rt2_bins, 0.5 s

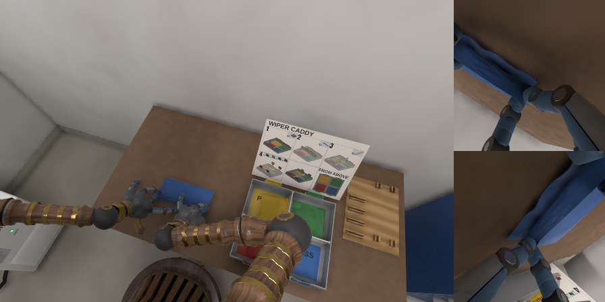R 492 -76 28, 62 -17 -76, 74 -21 64, 0, tips 0 -2 180, 116 0 177, -6 11 183, -115 0 177. L 487 153 26, 61 -17 -77, -74 21 -64, 0, tips 0 2 175, 115 0 177, 6 -11 180, -116 0 177. Base. Camera 257 -259 1090, 45 15 -88, 31 -95 0

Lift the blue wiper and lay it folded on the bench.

0 129 127 127 128 128 128 255 128 128 128 128 128 128 128 128 128 128 128 128 129 127 128 128 127 128 255 128 128 128 128 128 128 128 128 128 128 128 128 128 128 128
